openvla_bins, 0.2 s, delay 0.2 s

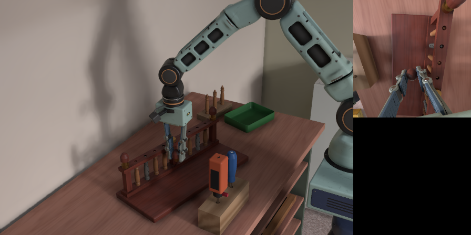R -1 113 1479, 5 87 49, -89 -19 42, 26. Base. Camera 938, -4 -88 -48

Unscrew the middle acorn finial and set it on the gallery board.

129 145 137 128 130 128 32 128 128 128
